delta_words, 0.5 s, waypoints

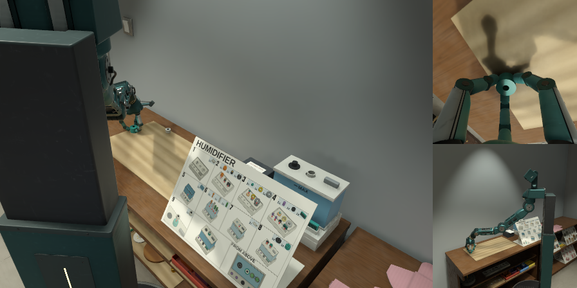R -359 722 1297, -3 100 8, -19 8 -98, 31, tips 0 -21 152, 22 13 152, -21 12 152. Base. Camera 752, 3 52 85, 100 -5 0

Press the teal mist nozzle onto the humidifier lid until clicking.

R up 16 tipaway 0 close 16t500511495i488493494m513492494 B500500500
